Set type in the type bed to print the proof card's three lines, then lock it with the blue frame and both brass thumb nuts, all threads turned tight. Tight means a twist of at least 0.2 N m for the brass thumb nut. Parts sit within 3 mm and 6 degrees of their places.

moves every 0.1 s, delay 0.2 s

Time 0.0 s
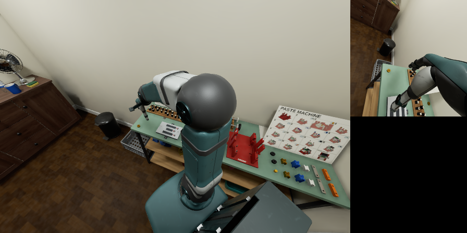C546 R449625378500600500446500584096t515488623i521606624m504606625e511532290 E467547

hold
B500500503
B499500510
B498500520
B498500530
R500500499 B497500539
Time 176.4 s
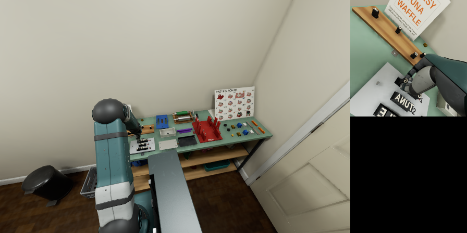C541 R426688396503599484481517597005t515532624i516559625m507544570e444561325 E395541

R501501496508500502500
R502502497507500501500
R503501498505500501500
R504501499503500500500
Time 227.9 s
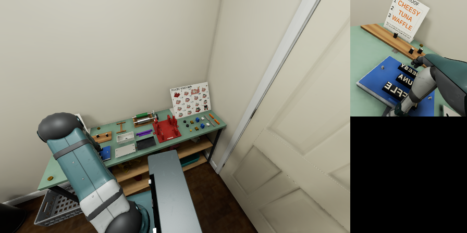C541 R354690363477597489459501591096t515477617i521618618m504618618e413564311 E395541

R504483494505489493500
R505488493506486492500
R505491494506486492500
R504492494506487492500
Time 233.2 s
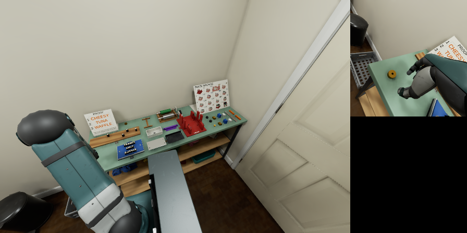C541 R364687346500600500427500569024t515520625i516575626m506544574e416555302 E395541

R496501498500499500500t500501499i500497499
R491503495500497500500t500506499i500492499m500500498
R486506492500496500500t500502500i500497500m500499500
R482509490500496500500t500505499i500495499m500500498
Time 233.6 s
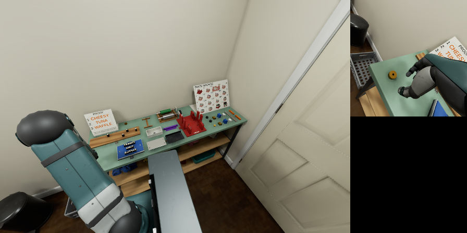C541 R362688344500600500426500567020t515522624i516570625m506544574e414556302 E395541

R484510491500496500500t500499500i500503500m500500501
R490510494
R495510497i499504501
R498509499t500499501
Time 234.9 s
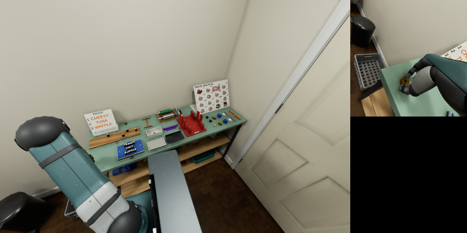C541 R356695341500600500423500563011t515528625i515566626m506543574e408561303 E395541

Rt500507498i501493498m500500497
Rt501508498
Rm500500497
Rm500500497
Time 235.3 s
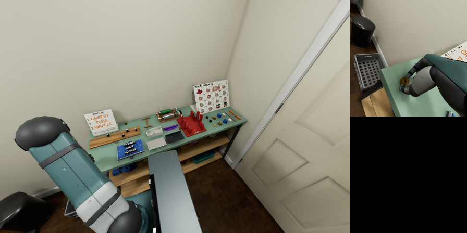C541 R356695341500600500423500563010t515528624i515564626m506544572e408562303 E395541

Rm500500497
R500497500
R500487500i501493498m500500497
R501476501
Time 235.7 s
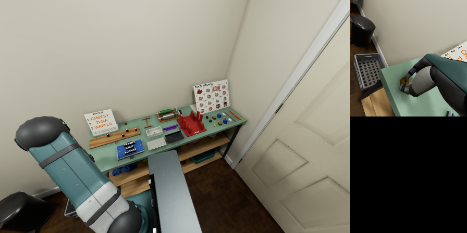C541 R356695341500600500423500563010t515529624i515564626m506544569e408561303 E395541

R507467506500502500500
R514466513500504500500t501506499m500501498
R525478524500508500500
R534493533500510500500
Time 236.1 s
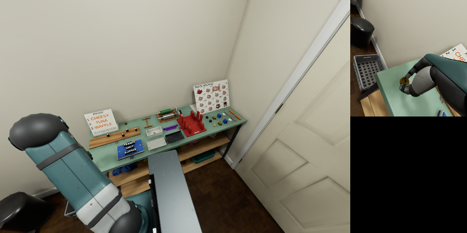C541 R358683343499600500424499565010t515529624i515564626m506544566e416553299 E395541

R537500536500511499500
R539501537500512500500
R540500537500512500500
R539500537500512500500
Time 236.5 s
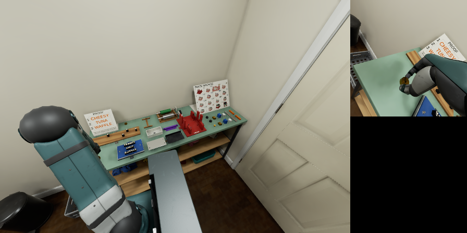C541 R372680356500600500435500576011t515528624i515564625m506545565e424551304 E395541

R536500535500511500500
R532502530500509499500
R522507519501505499500
R511510510501502500500
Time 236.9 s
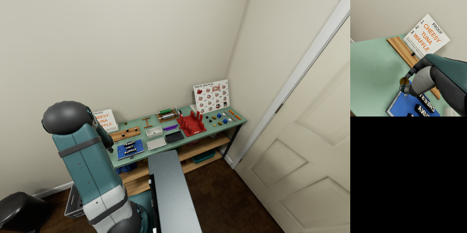C541 R387680371499600500449500586011t515528624i515564625m506545565e430553310 E395541

R504507504
hold
R501500500500500500500
R501500500
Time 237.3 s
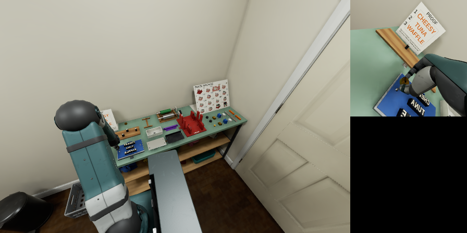C541 R392683375500600500452500588011t515528624i515564625m506545565e430554312 E395541

hold
hold
R502502497
R504505492
R504507492
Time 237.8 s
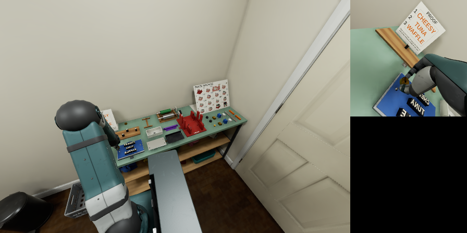C541 R392683375500600500452500588011t515528624i515564625m506545565e430554313 E395541

R503509494
R501508497
R500505499
R500503500
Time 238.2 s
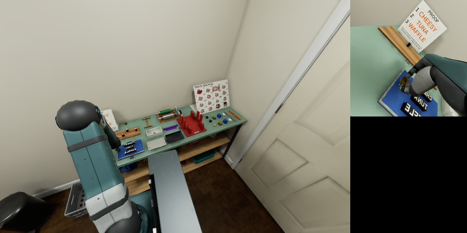C541 R394687372500600500452500588011t515528624i515564625m506545565e430556314 E395541

R500502500
R500502500
R500503500
hold
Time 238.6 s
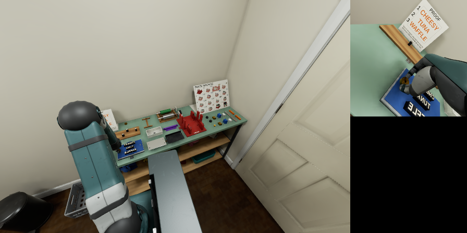C541 R394688372500600500452500588011t515528624i515564625m506545565e429556314 E395541

hold
R500501500
hold
hold
Rt501505499i500496499
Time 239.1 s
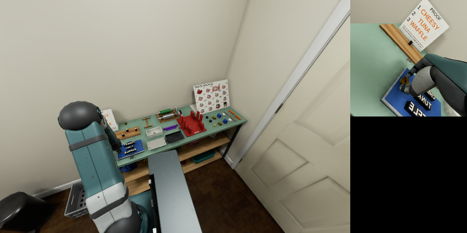C541 R393689372500600500452500588012t515527625i515564626m506545565e429557315 E395541

Rt500501500i500499500
Rt500499500i500501500
Rt500496500i500503500
Rt500496500i500504500
hold
Rt500499500i500503500m500500502
hold
Rt500501500i500500499m500498505
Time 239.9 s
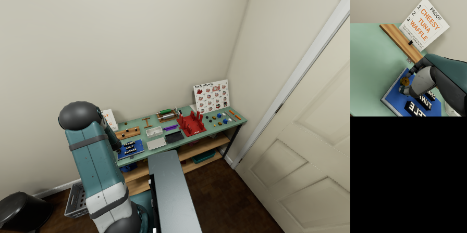C541 R394689372500600500452500588017t515524625i515568626m506545565e429557315 E395541

Ri500499500m500499504
R499500499m500500503
R492500495500498500500t500501500m500500502
R487500490500496500500m500500502
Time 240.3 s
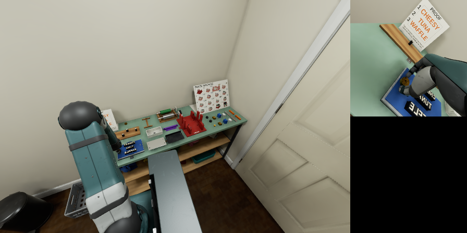C541 R393689372500600500452500588016t515525625i515569625m506543570e429557315 E395541

R494500487m500500502
R505499488m500500502
R511500499500502500500m500500502
R515500509500504500500m500500502
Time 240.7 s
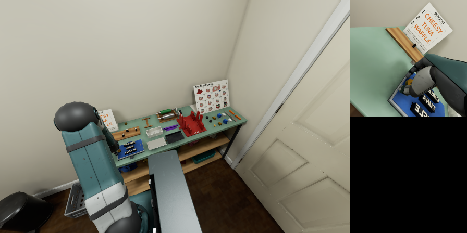C541 R392689367500600500449500586015t515525625i515568626m507543572e428556313 E395541

R521501510499505500500
R521501508499505500500i499495499
R508500517500503500500i500492499
R491500524i500494499
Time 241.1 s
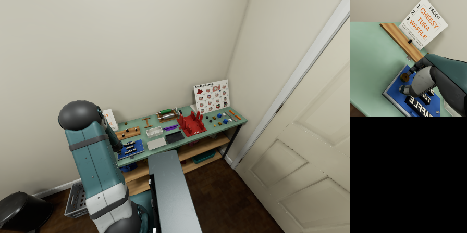C541 R398689370500600500455500589017t515525625i515572626m507543574e431556315 E395541

R484501511500498500500i500499500
R483500494500496500500i500501500
R481499490500495500500
R481500492500496500500t508504500
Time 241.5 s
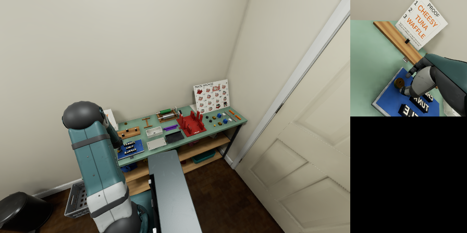C541 R393689375500600500452500588018t509522625i515567625m507543574e428558316 E395541

R494500484t509508499
R509500477t506510499
R516499489500502500500t501503499
R517500506500504500500t498500500
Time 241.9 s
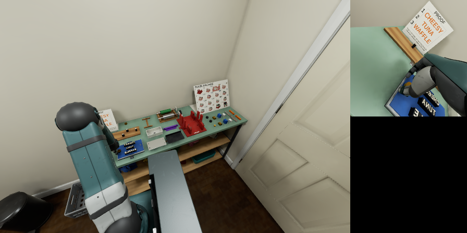C541 R391689368500600500449500586015t517526624i515568625m507543574e428556313 E395541

R520501510500505500500
R522501508500505500500i499495499
R508500516t499499500i499493499
R491500524i500495499
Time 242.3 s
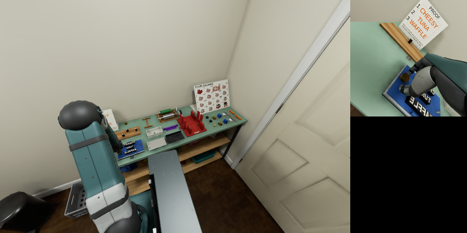C541 R398689370500600500455499589016t516526624i515571626m507543574e431556315 E395541

R483501512500498500500i500499500
R483500494500496500500i500501500
R481499489500495500500
R480500491500496500500t508504500
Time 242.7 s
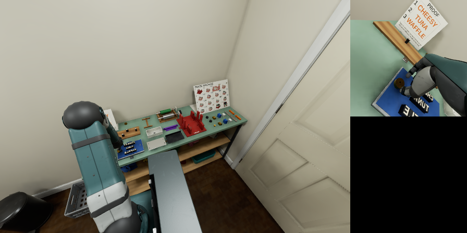C541 R393689375500600500453500588018t509522624i515568625m507543574e428558316 E395541

R493500484500497500500t509508500
R510500478t506510499
R517499489500502500500t501503500
R517500505500505500500t498500500
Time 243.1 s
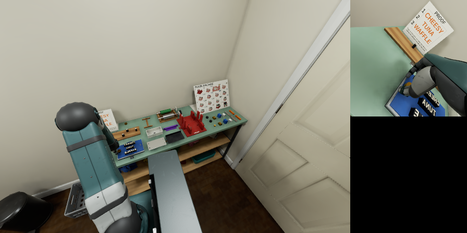C541 R391689368500600500449500586015t517526624i515568625m507543574e428557314 E395541

R520501509500506500500
R522501508500505500500i500494499
R507500517t499499500i500492499
R490500524
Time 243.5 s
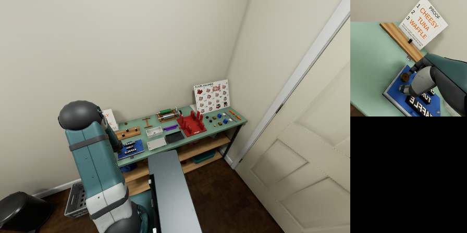C541 R398689370500600500455500589016t515526624i515572626m507543574e431556315 E395541

R484501511500498500500i500499500
R484500494500496500500i500501500
R480499490500495500500t503501500
R480500492500496500500t507504500
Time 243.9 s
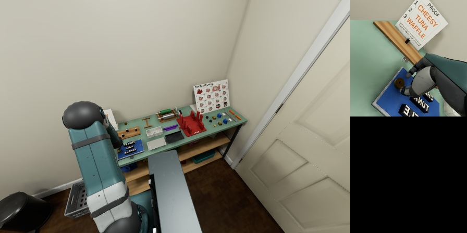C541 R393690375500600500452500588018t509522624i515567625m507543574e428558316 E395541

R494500484t509508499
R510500477t506510499
R516499489500502500500t501504500
R516500506500504500500t499500500
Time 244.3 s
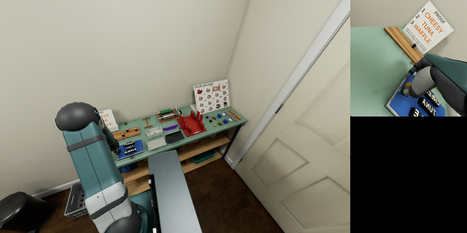C541 R391690368500600500449500586015t517526624i515568625m507543574e428557314 E395541

R520501510500505500500t498498500
R524501505500505500500
R517500500t499499500i500493499
Ri500494500
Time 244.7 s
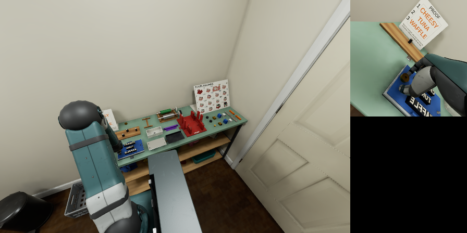C541 R399690370500600500455499589017t516525624i515572625m507543574e431556315 E395541

Ri500499500
R500500501
hold
hold
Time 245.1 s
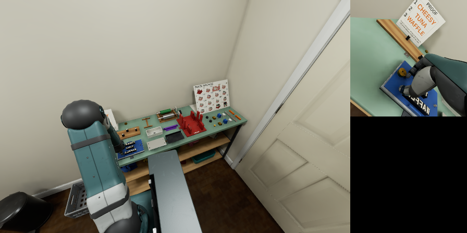C541 R400690370500600500455500590015t515525624i515567625m507543574e431556315 E395541

R495500509
R488500523
R484500518500499500500
R483500500500497500500
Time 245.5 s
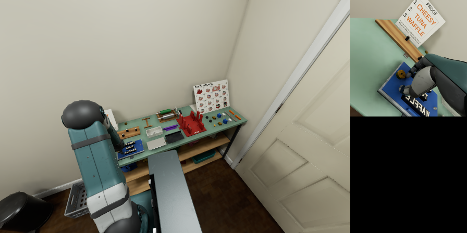C541 R397690375500600500455500590015t515525624i515568625m507543574e431558317 E395541

R482500490500495500500
R478500492500495500500t505503500
R486500489500497500500t507507500
R503500478t507510499
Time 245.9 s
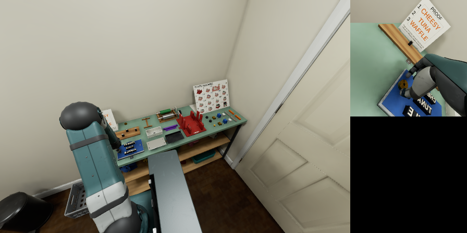C541 R390690373500600500450500587023t511517625i515568625m507543574e427558316 E395541

R515500481t503507499
R516499499501503500500t500501500
R517501509500505500500t498499500
R523501508499506500500
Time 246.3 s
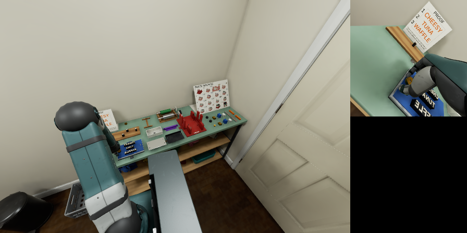C541 R393689368500600501450499587015t517527624i516571626m507543574e429556314 E395541

R516500511i500494499
R498500522500502500500i500493499
R486501519500499500500i500498500
R484501501500497500500
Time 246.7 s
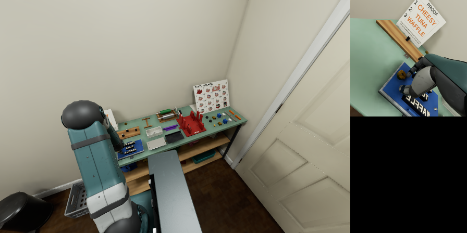C541 R397690375500600500455500590014t515526624i515568625m507543574e430558317 E395541

R483499491500495500500i500501500
R478500492500495500500t505502500
R486500489500497500500t508506500
R503500478t507510499
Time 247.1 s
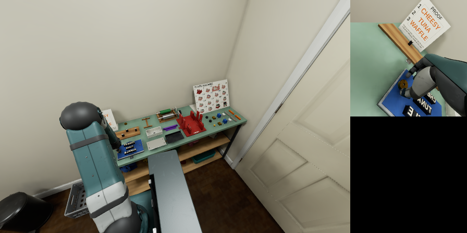C541 R390690373500600500450501587023t511518625i515568625m507543574e427559316 E395541

R514500481
R516499499501503500500t500502500
R517501509500505500500t498499500
R523501508499506500500
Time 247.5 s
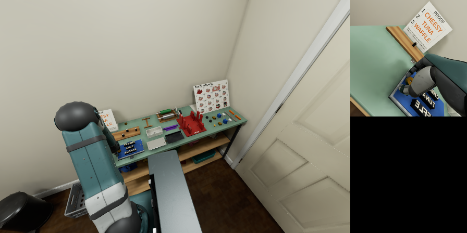C541 R393690368500600501450499587015t517527624i516571626m507543574e428556314 E395541

R516500511i499494499
R498500523500502500500i500492499
R486501520500499500500i500497500
R484500501500497500500i500500501
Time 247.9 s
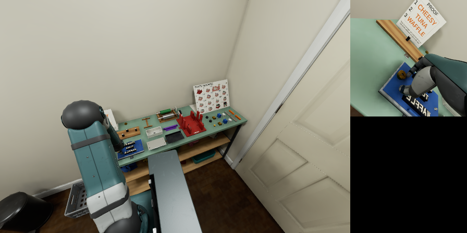C541 R397690375500600500455500590015t515526624i515568625m507543574e430558317 E395541

R483499490500495500500
R478500492500495500500i500501500
R486500489500497500500t507506500
R502500478t507511500
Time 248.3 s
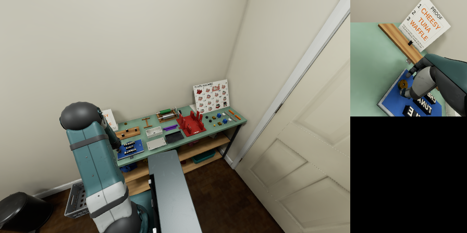C541 R390690374500600500450501587023t511517625i515568626m507543574e427559316 E395541

R514500481
R516499499501503500500t501502500
R518501509500505500500t499499500
R523501507499506500500t498498500
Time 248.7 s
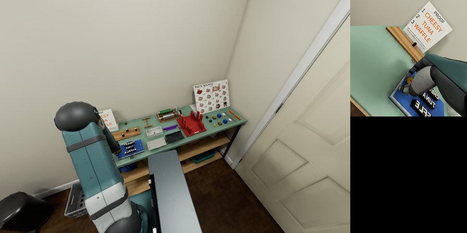C541 R393690369500600501450499587015t517528625i516571626m507543574e428556314 E395541

R516500511500504500500i499494499
R498500523i500492499
R485501519500499500500i500497500
R484500501500497500500
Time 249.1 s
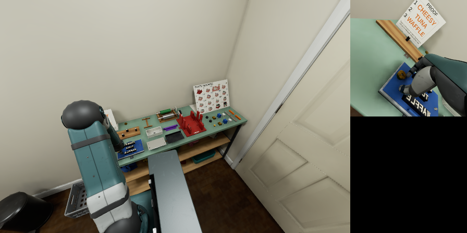C541 R397690375500600501455499589015t515526625i515568625m507543574e430558317 E395541

R483500490500496500500i500501500
R478500492500495500500t505502500
R486500489500496500500t508506500
R503500478t507510499
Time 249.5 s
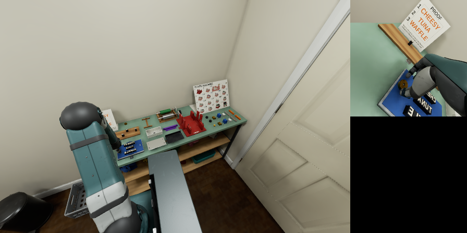C541 R390690373500600500450500587023t511517625i515568625m507543574e427559316 E395541

R514500481500501500500t504508498
R516500499500503500500t501503499
R518501509500505500500t498499500
R523501507500506500500t498497501
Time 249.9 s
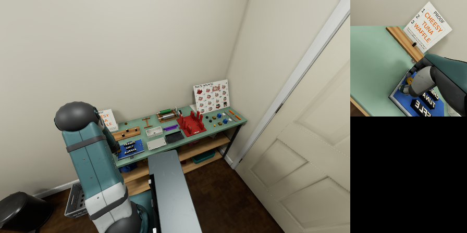C541 R393690369500600500450500587014t518528624i516571626m507543574e428556314 E395541

R521500502500504500500i500494499
Ri500493499
hold
Ri500499500
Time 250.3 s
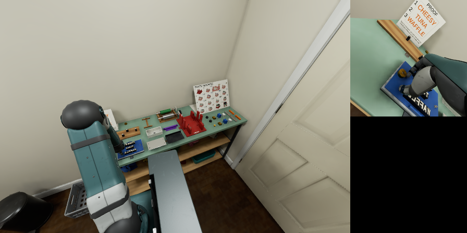C541 R400690370500600501455499589015t516525625i515568625m507543574e431556315 E395541

Rt499500500i500501500
hold
R498500503
R491500516
